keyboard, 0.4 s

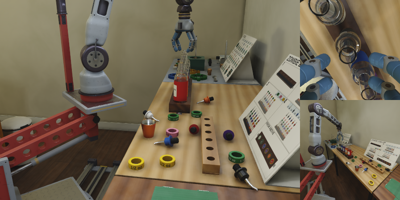R 176 171 1365, 2 100 0, 81 -2 -59, 51, tips 18 -33 147, 18 33 147, -18 33 147, -18 -33 147. Base. Camera 400, 0 31 95, 100 1 0

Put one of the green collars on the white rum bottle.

> a44 r36 s88 e4 x18 thumb 0 3 0 index 0 -2 0 middle 0 -3 0 ring 0 4 0
